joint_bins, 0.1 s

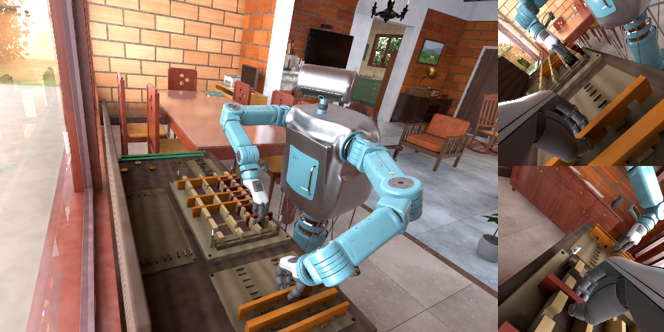R joints 105 2 -105 88 97 -40 -5, 438 140 33, -2 -4 -100, 3 100 -4, 5, tips 15 37 125, 23 57 125, 7 58 125. L joints 104 62 -111 58 139 -80 -105, 513 448 21, 0 0 -100, 0 100 0, 5, tips 15 -36 124, 24 -57 125, 6 -57 125. Torso joints 202. Base. Camera 907 827 586, -47 -79 -40, -88 46 13

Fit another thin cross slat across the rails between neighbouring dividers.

128 128 128 128 128 128 128 0 128 128 128 128 128 128 128 128 128 132 129 130 130 126 125 132 0 128 128 128 128 128 128 128 128 128 128 128 128 128
